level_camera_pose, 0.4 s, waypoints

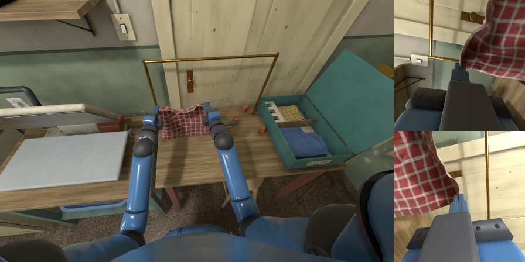R 43 517 549, -29 3 96, -1 -100 3, 2. L -192 517 526, 5 3 100, -1 100 -3, 2. Base. Head -6 53. Camera 829, 0 79 61, 100 0 0
R511629387471503596499400503002 L452629382505503600499600497002 B500500500 E500500

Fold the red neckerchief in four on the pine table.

R512628381472528592492404526000 L453629375506527596498596473000 B499500500
